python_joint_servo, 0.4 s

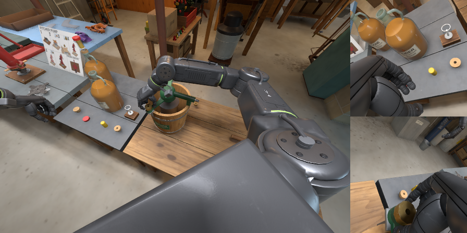R joints 68 44 -71 110 87 -62 -16, 471 -66 271, -1 0 -100, 25 97 0, 23, tips 10 13 105, 14 60 105, 5 38 58, -9 35 52, -18 34 47. L joints 109 58 -114 90 99 -59 5, 561 299 313, -22 8 -97, -88 42 23, 23, tips 13 -21 105, 18 -56 106, 4 -57 106, -11 -57 103, -23 -59 92. Torso joints 754. Base. Camera 117 -30 692, 50 -25 -83, -44 -90 0
right.servo_j([1.195, 0.776, -1.245, 1.912, 1.510, -1.082, -0.276])
right.gripper.move(0.023)
right.move_thumb(0.010, 0.013, 0.105)
right.move_index(0.014, 0.060, 0.105)
right.move_middle(0.005, 0.038, 0.058)
right.move_ring(-0.009, 0.035, 0.052)
right.move_little(-0.018, 0.034, 0.047)
left.servo_j([1.898, 1.007, -1.985, 1.571, 1.734, -1.021, 0.085])
left.gripper.move(0.023)
left.move_thumb(0.013, -0.021, 0.105)
left.move_index(0.018, -0.056, 0.106)
left.move_middle(0.004, -0.057, 0.106)
left.move_ring(-0.011, -0.057, 0.103)
left.move_little(-0.023, -0.059, 0.092)
torso.move(0.754)
base.move(0.000, 0.000, 0.000)

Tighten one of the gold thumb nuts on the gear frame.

right.servo_j([1.195, 0.776, -1.245, 1.911, 1.510, -1.082, -0.276])
right.gripper.move(0.008)
right.move_thumb(-0.001, 0.025, 0.105)
right.move_index(0.027, 0.050, 0.105)
right.move_middle(0.005, 0.038, 0.057)
left.move_thumb(0.013, -0.022, 0.105)
left.move_middle(0.003, -0.057, 0.106)
left.move_ring(-0.011, -0.058, 0.103)
left.move_little(-0.024, -0.058, 0.092)
